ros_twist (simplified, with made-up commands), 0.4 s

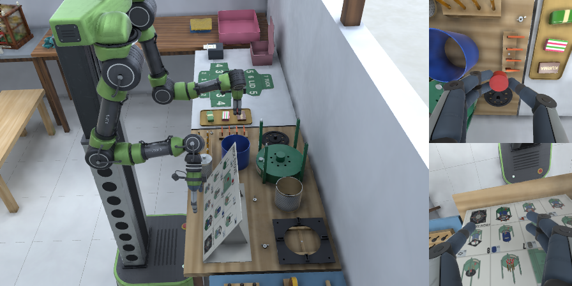R 270 -289 205, 0 0 -100, 9 100 0, 87, tips 0 -53 146, 12 52 147, -12 52 147. L 472 291 204, 0 0 -100, 8 100 0, 23, tips 0 19 145, 12 -21 146, -12 -21 146. Base. Camera 355 -1271 1327, 0 76 -65, 100 -3 -4

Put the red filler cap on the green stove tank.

right_twist: {linear: {x: 0.000, y: -0.001, z: -0.097}, angular: {x: 0.00, y: 0.00, z: 0.00}}
right_gripper: {position: 0.088}
right_thumb: {thumb_x: 0.000, thumb_y: 0.000, thumb_z: 0.000}
right_index: {index_x: 0.000, index_y: 0.000, index_z: 0.000}
right_middle: {middle_x: 0.000, middle_y: 0.000, middle_z: 0.000}
left_twist: {linear: {x: 0.000, y: -0.001, z: -0.096}, angular: {x: 0.00, y: 0.00, z: 0.00}}
left_gripper: {position: 0.008}
left_thumb: {thumb_x: 0.000, thumb_y: 0.000, thumb_z: 0.000}
left_index: {index_x: 0.000, index_y: 0.000, index_z: 0.000}
left_middle: {middle_x: 0.000, middle_y: 0.000, middle_z: 0.000}
cmd_vel: {linear: {x: 0.000, y: 0.000}, angular: {z: 0.000}}
